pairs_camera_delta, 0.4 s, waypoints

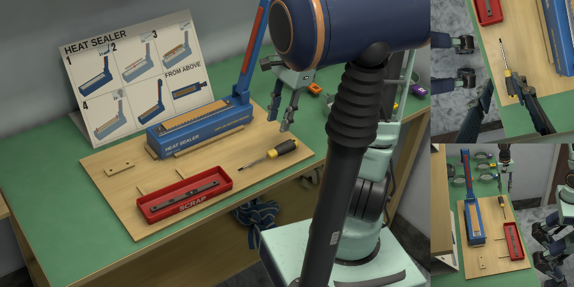R 169 -65 1423, -16 79 59, -55 -56 62, 41. Camera 1806, 2 -75 -66

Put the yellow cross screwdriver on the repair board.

position x=-16 y=-12 z=-36 rotation rx=+4.9 ry=+5.5 rz=-5.9
